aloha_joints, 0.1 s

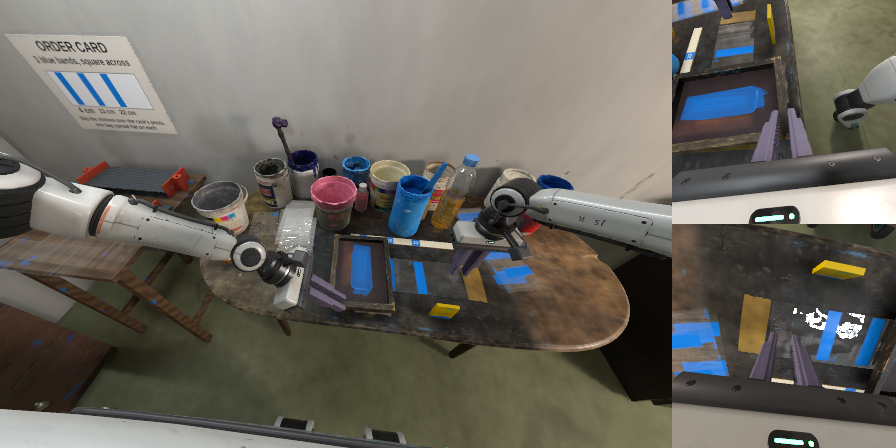R joints 85 47 -107 85 -91 69 -141, 506 -296 55, 0 0 -100, 1 100 0, 23. L joints 90 38 -130 108 114 -14 132, 384 23 53, 1 -68 -74, -100 -2 0, 14. Torso joints 340. Base. Head 6 47. Camera 149 8 589, 68 7 -73, 10 -100 0
[1.563, 0.667, -2.261, 1.893, 1.994, -0.246, 2.295, 0.11, 1.486, 0.821, -1.866, 1.477, -1.595, 1.209, -2.460, 0.18, 0.340, 0.000, 0.000, 0.000, 0.098, 0.822]

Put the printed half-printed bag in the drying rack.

[1.565, 0.670, -2.263, 1.897, 1.991, -0.241, 2.295, 0.00, 1.466, 0.797, -1.908, 1.444, -1.593, 1.152, -2.465, 0.18, 0.340, 0.000, 0.000, 0.000, 0.101, 0.820]
